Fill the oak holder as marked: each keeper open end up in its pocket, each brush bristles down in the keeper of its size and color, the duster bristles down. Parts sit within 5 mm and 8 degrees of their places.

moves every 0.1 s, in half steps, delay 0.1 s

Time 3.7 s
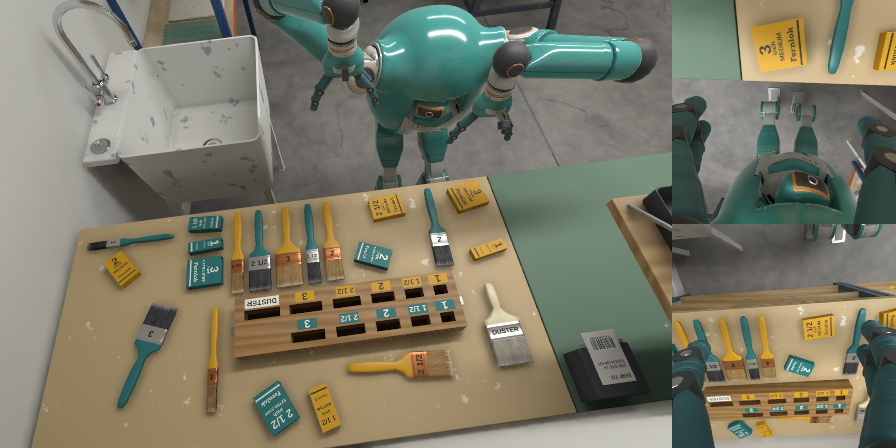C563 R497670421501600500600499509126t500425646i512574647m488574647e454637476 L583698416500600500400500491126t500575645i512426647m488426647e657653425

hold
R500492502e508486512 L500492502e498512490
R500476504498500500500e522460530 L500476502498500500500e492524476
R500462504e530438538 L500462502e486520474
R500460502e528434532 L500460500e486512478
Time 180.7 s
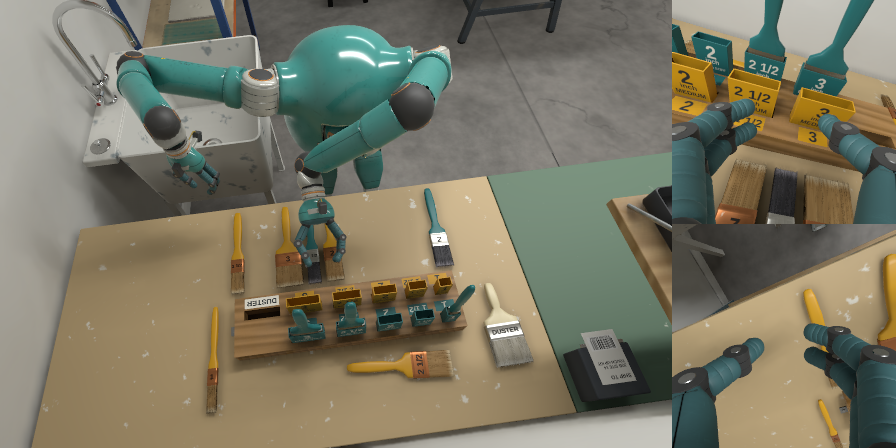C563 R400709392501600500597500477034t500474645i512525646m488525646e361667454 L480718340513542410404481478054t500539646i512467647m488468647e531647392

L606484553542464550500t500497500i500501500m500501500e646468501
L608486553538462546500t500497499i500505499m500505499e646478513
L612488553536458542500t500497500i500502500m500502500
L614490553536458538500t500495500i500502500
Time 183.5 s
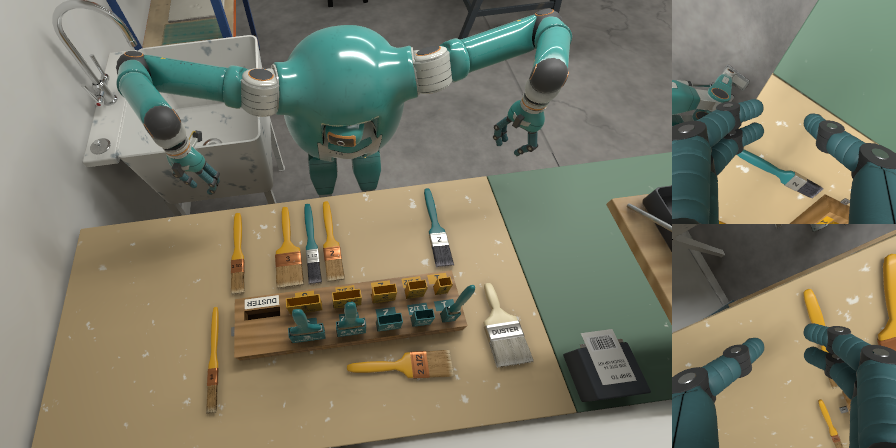C563 R399709392500600500597500477034t500474645i512525646m488525646e361667454 L608710415500600500560500420034t500526645i512474646m488475646e633672483

B525497455
B531496443
R498502496500500500500 L498500496 B533496439
B531497444
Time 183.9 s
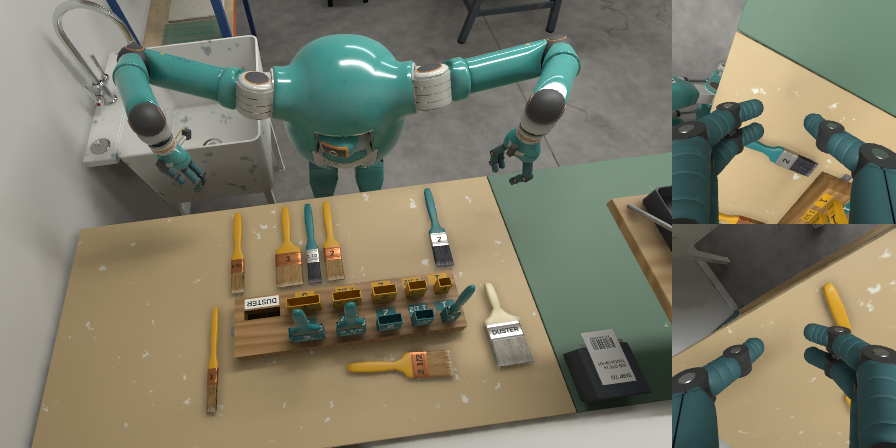C563 R389710395500600500593500464034t500474645i512525646m488525646e360667461 L599710388500600500548500412034t500526645i512474646m488475646e633672457

B525497455
B516498471
R500500502
hold
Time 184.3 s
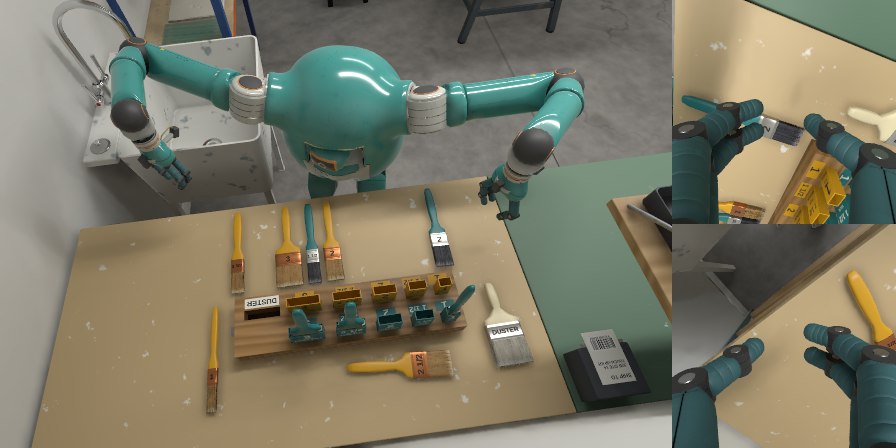C563 R380710398501600500588500453034t500474645i512525646m488525646e359667469 L587710367500600500538500407034t500526645i512474646m488475646e629672427

hold
hold
hold
hold
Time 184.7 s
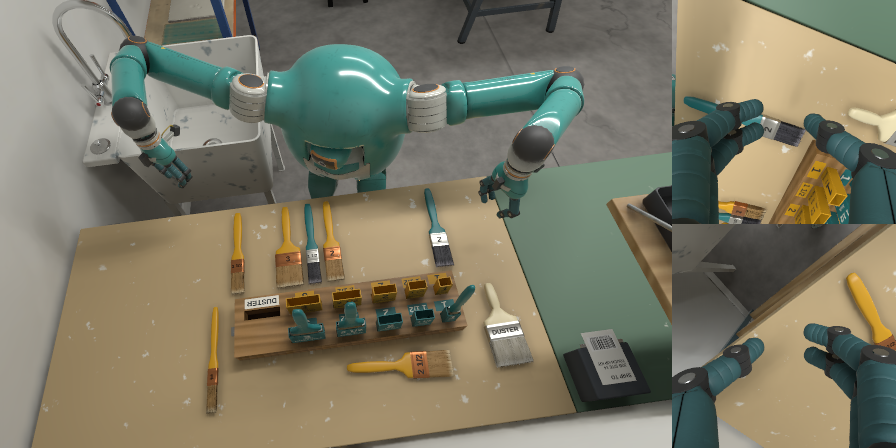C563 R380709399500600500588500453034t500474645i512525646m488525646e359667469 L588710369500600500538500408034t500526645i512474646m488475646e629672428

hold
L484496490498510500500
L466494474498522500500
L450490458496544498500
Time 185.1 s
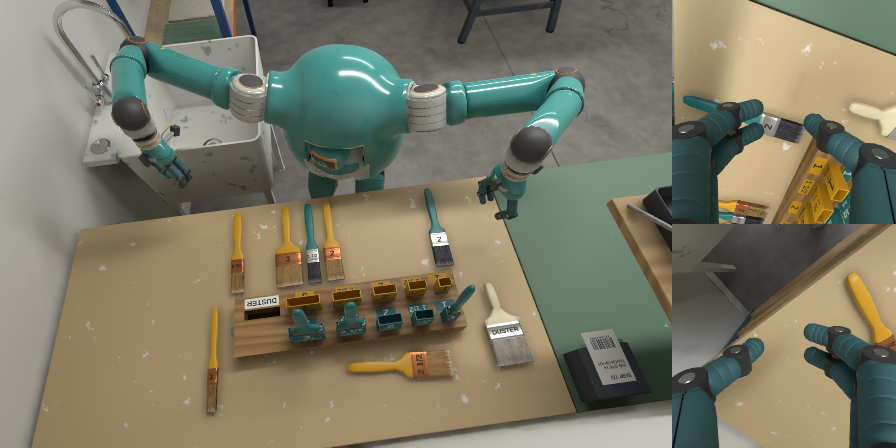C563 R380709399500600500588500453034t500474645i512525646m488525646e359667469 L586709367500600499533499406034t500526645i512474646m488475646e629672426

L438490446494566498500
L432490442496580498500
L432492442496586496500
L434494440496586496500
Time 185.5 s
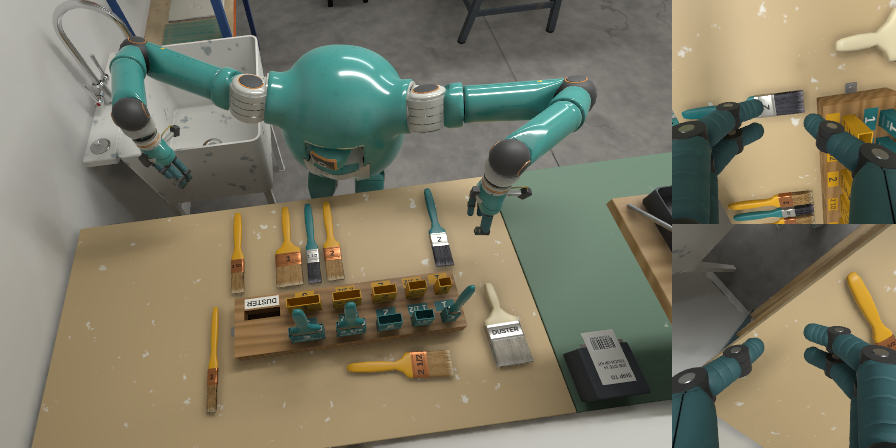C563 R380709399500600500588500453034t500474645i512525646m488525646e359667469 L572707355501600496483496402034t500526645i512474646m488475646e626664410

L432496436496586494500
L434498434498584494500
L434498432498582494500e450468422
L434500430500582494500e444470424
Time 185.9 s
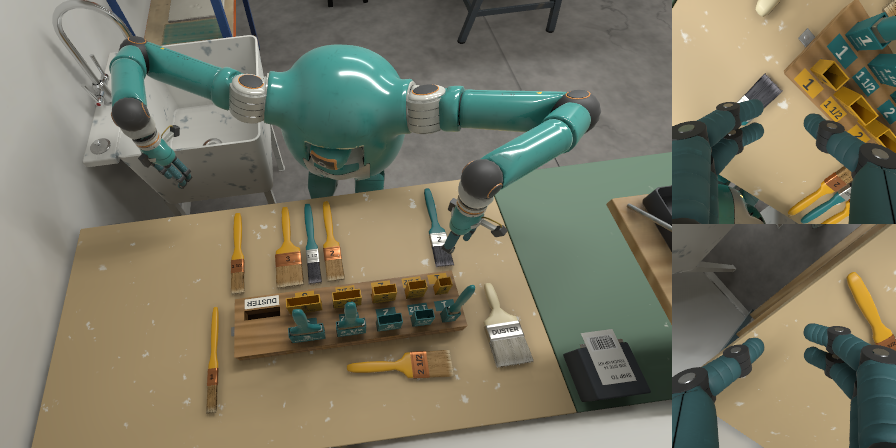C563 R380709399500600500588500453034t500474645i512525646m488525646e359667469 L558706341502600493427497431034t500526645i512474646m488475646e618657392

L436502428500580492500e440476426
L440508428500578492500e440488430
L440508426502580494500e438494434
L444510428504578494500e436500438
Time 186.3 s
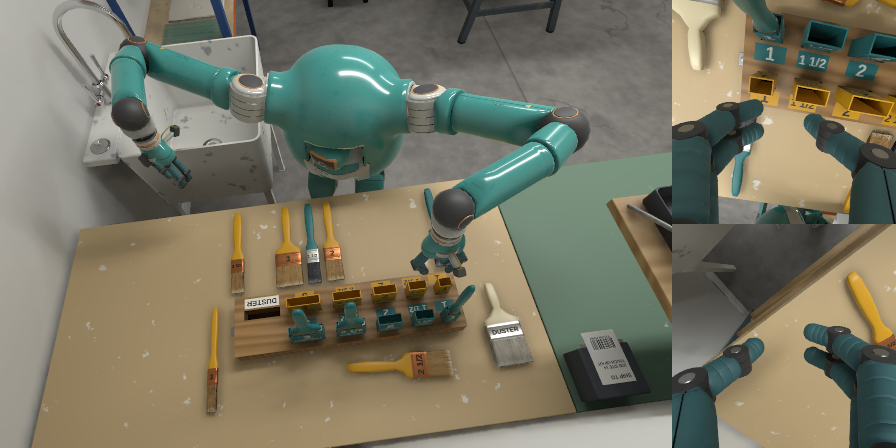C563 R380709399500600500588500453034t500474645i512525646m488525646e359667469 L545706328504600492403502477034t500526645i512474646m488475646e605652375

L446512428504578494500e436506442
L450514430504578494500e436512446
L454516430504578494500e434514450
L460520432506576494500e436518456
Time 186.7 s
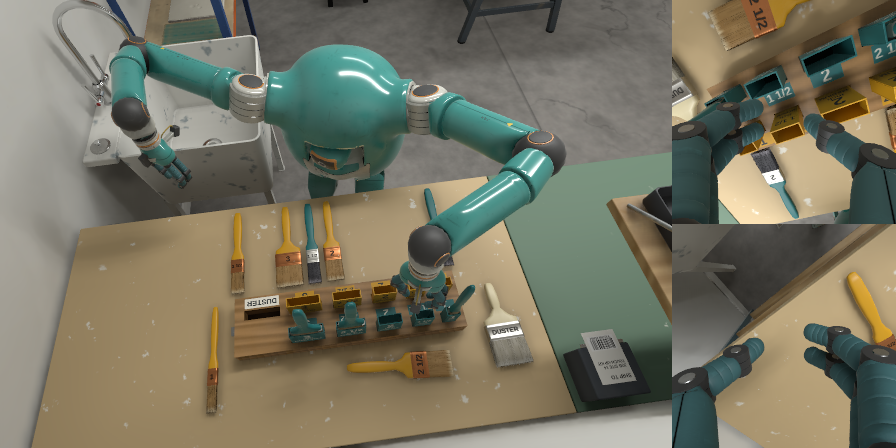C563 R380709399500600500588500453034t500474645i512525646m488525646e359667469 L532709310504600494410507542034t500526645i512474646m488475646e590653362

L462522434506576496500e436520460
L466526436506578496500
L470530438506576496500
L474538438508572498500
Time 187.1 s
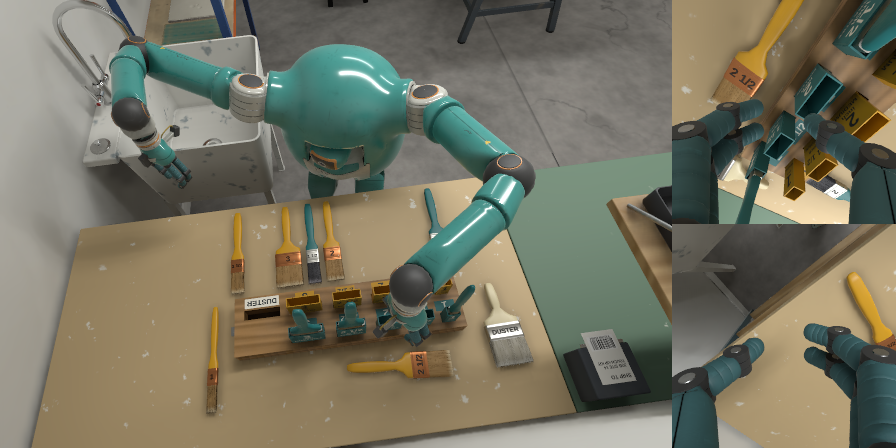C563 R380709399500600500588500453034t500474645i512525646m488525646e359667469 L524714297505600496441506581034t500526645i512474646m488475646e575657352

L476546436508568498500
L482558442506556500500
L488568450506540500500
L494564466502522500500
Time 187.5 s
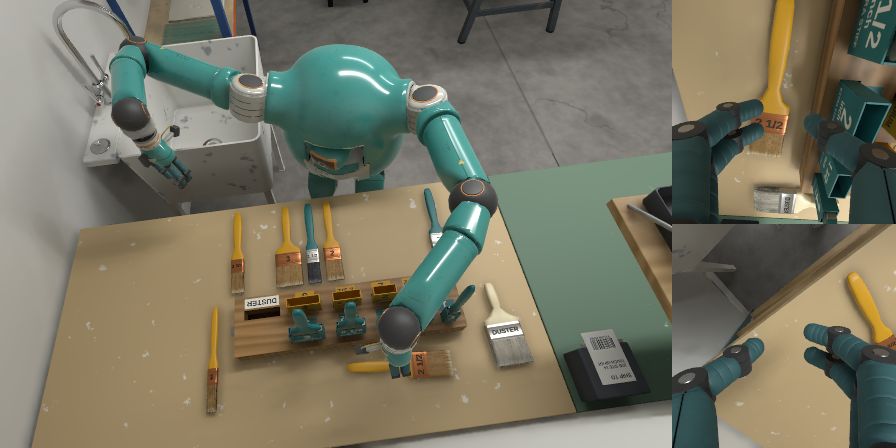C563 R380710399500600500588500453034t500474645i512525646m488525646e359667469 L519724284505600500486501599034t500526645i512474646m488475646e560667346

L498552484
L502528494
L500508498500500500500
L500500500
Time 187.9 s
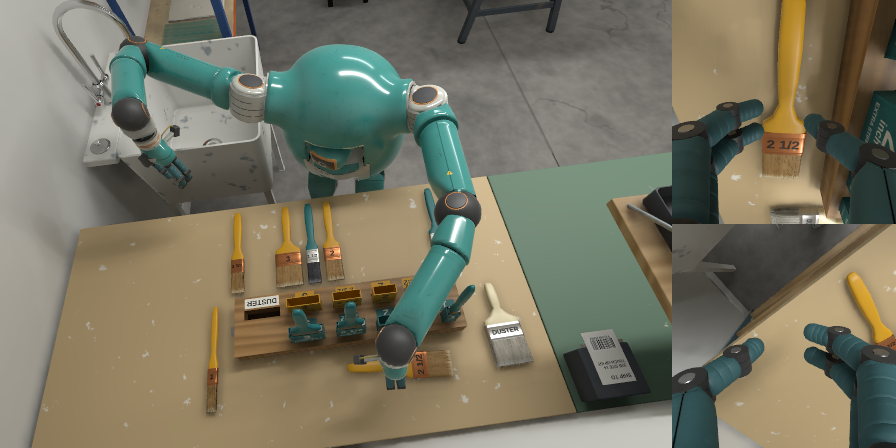C563 R380709399500600500588500453034t500474645i512525646m488525646e359667469 L518735280505600500496500600034t500526645i512474646m488475646e553674344

hold
hold
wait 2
L500500502
hold
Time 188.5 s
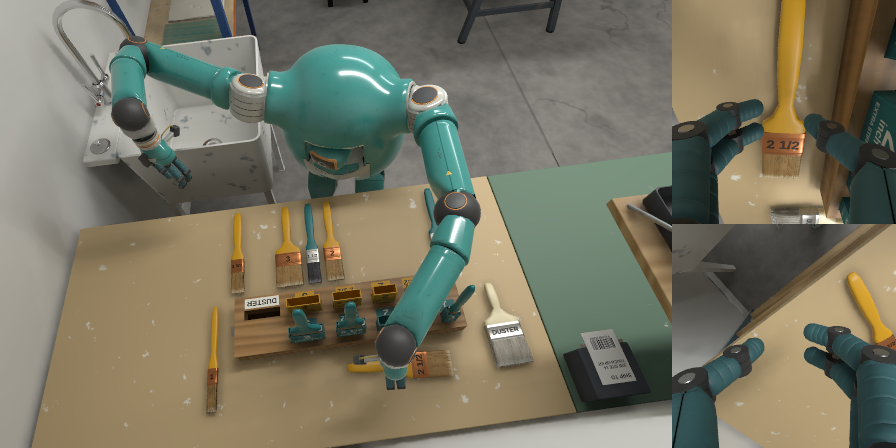C563 R380709399500600500588500453034t500474645i512525646m488525646e359667469 L518735280505600501496500600034t500526645i512474646m488475646e553675344

hold
hold
L494506500
L490512500
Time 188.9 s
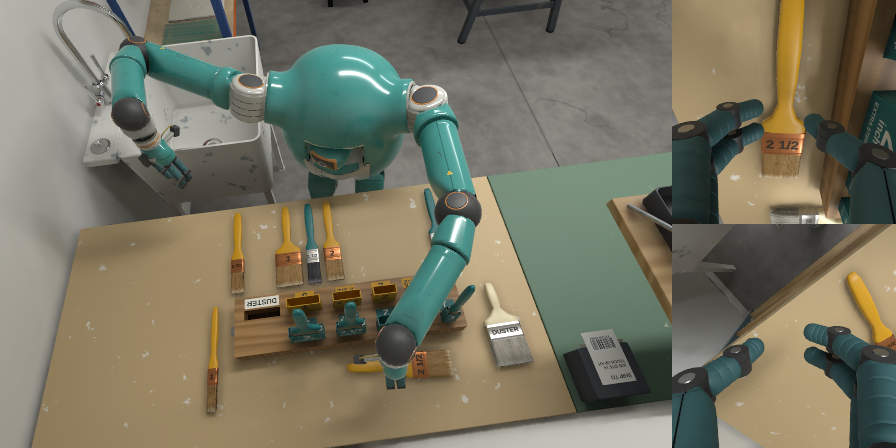C563 R380709399500600500588500453034t500474645i512525646m488525646e359667469 L518735280505600500496500600034t500526645i512474646m488475646e553674344

L492524500
L496532500498502500500
L498536500
L500536500
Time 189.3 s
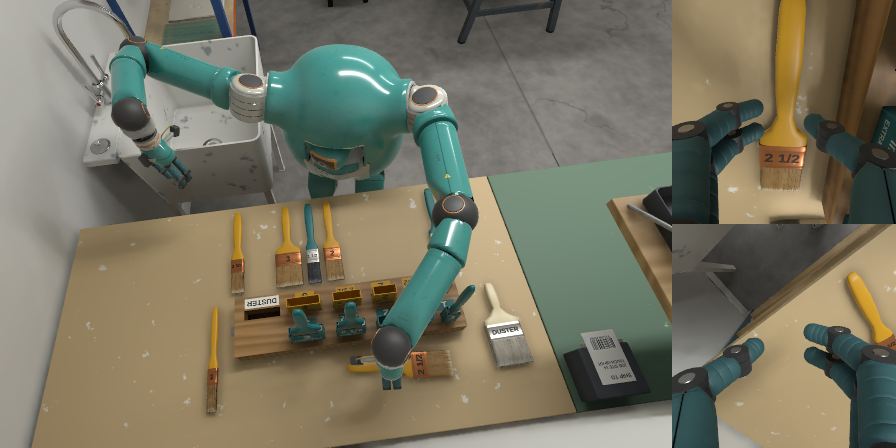C563 R380709399500600500588500453034t500474645i512525646m488525646e359667469 L516741280505600500497500600034t500526645i512474646m488475646e553677344

L500536500
L500532500t500498500i500503500m500503500
L500526500t500496499
L500518500t500498500
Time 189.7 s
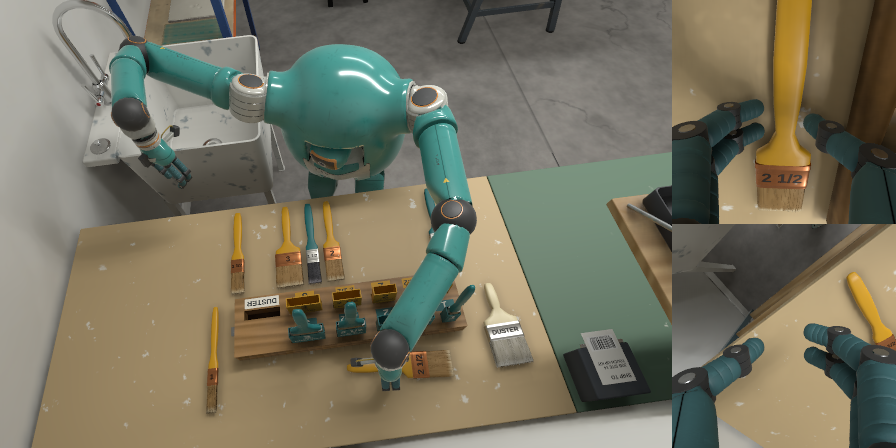C563 R380709399500600500588500453034t500474645i512525646m488525646e359667469 L517747280505600500497500600034t500526645i512475646m488475646e553681343

L500508500t500495499i500503499m500503499
Lt500491498i500506499m500506499
Lt500501501i500500501m500500501
Lt500498501i500503501m500503501
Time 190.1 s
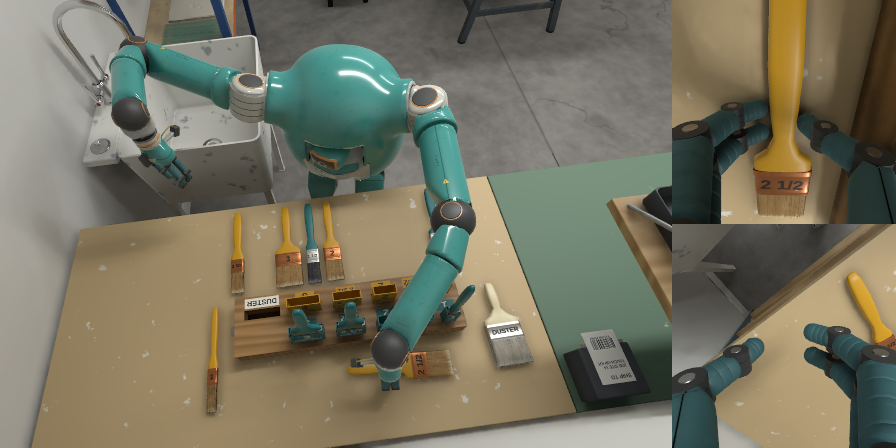C563 R380709399500600500588500453034t500474645i512525646m488525646e359667469 L516749280505600499497501600022t500519644i512479645m488480646e553682343

Lt500503501i500498501m500503501
Lm500505500
Lm500506499
Lm500506500
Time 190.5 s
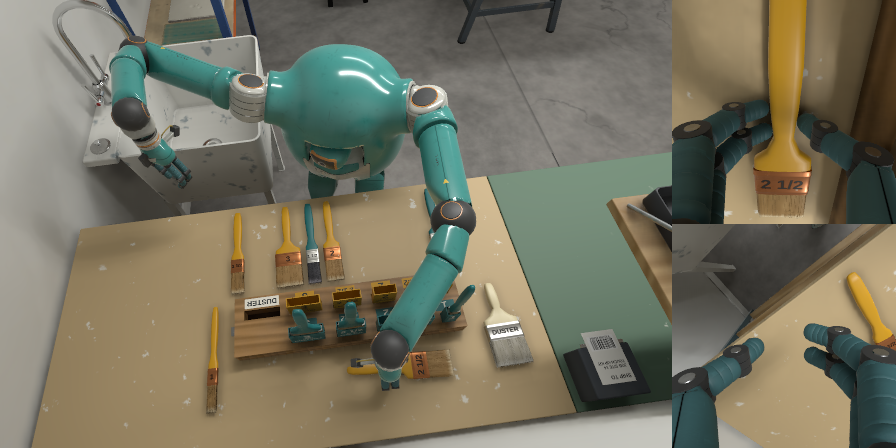C563 R380709399500600500588500453034t500474645i512525646m488525646e359667469 L516749280504600499497501600022t500520645i512479646m488482647e553682343

Lt500497499i500502500m500503499
Lt500487496i500508498m500508497
Lt500479491i500515495m500514493
Lt500479490i500515494m500517492
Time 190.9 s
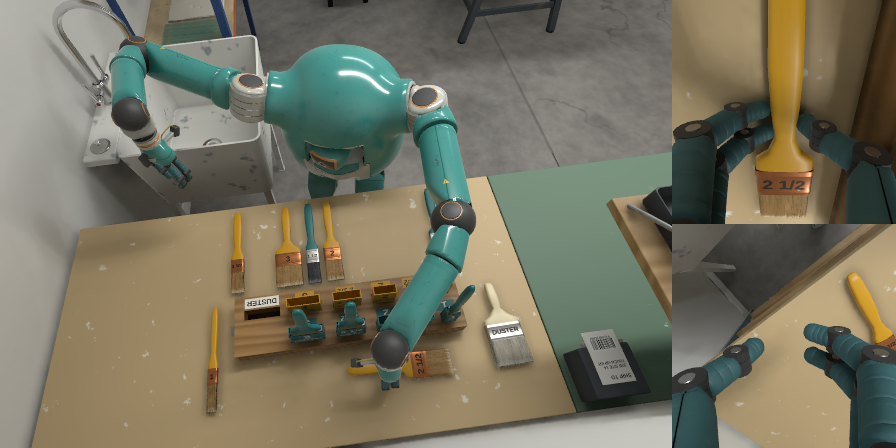C563 R380709399500600500588500453034t500474645i512525646m488525646e359667469 L516749280504600499497501600019t500519645i512481646m488485647e553682343

Lt500479491i500515495m500519492
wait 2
L500482498
L500456496500500498500
L496420488496500498500
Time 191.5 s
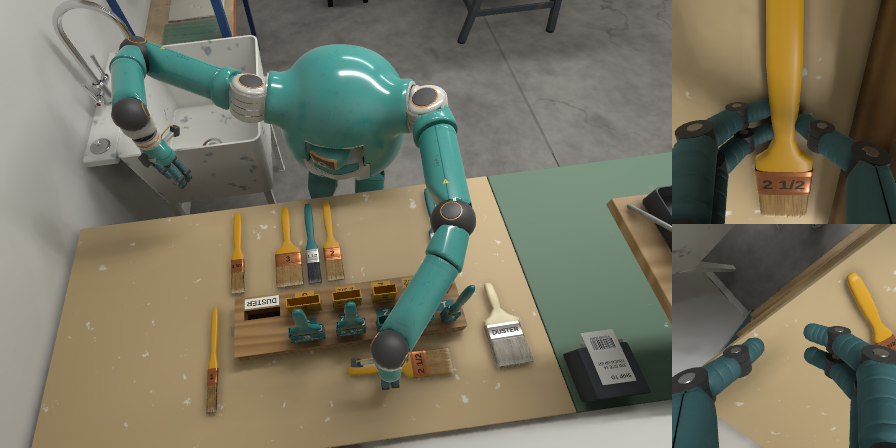C563 R380710399500600500588500453034t500474645i512525646m488525646e359667469 L517748280505600500497500600017t500517644i512482645m488485646e552681343

L496396484492500498500
L494382482488498498500
L492380482486498498500
L490378486484500498500
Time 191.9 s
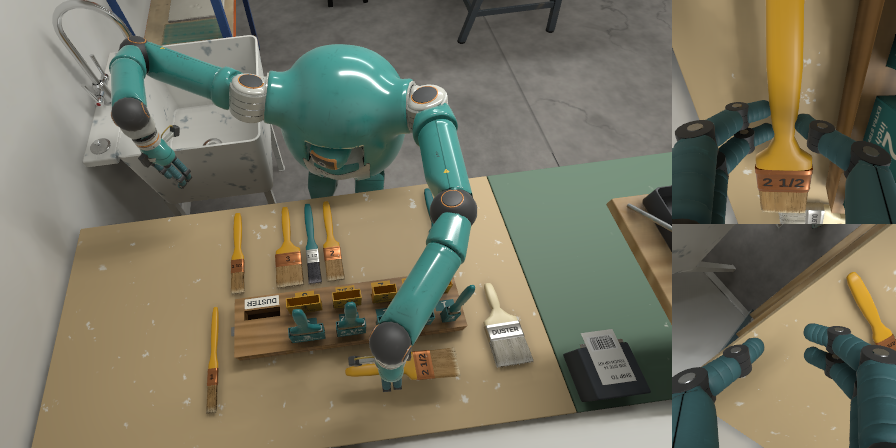C563 R380709399500600500588500453034t500474645i512525646m488525646e359667469 L516731277506600495497505600017t500517644i512482645m488485646e551671344

L490378494482500498500
L490376504480500498500
L488380518480500496500e516428526
L488388536484498496500
